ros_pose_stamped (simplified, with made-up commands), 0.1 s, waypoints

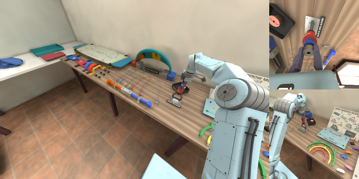R 632 247 1016, -1 0 -100, -91 -41 1, 27. Base. Camera 6 234 1459, 58 44 -69, 60 -80 0
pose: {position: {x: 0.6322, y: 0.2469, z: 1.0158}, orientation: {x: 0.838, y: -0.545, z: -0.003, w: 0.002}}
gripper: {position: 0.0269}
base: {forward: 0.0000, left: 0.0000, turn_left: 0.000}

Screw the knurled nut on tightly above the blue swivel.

pose: {position: {x: 0.6309, y: 0.2585, z: 1.0158}, orientation: {x: 0.538, y: -0.843, z: -0.001, w: 0.003}}
gripper: {position: 0.0000}
base: {forward: 0.0000, left: 0.0006, turn_left: 0.000}
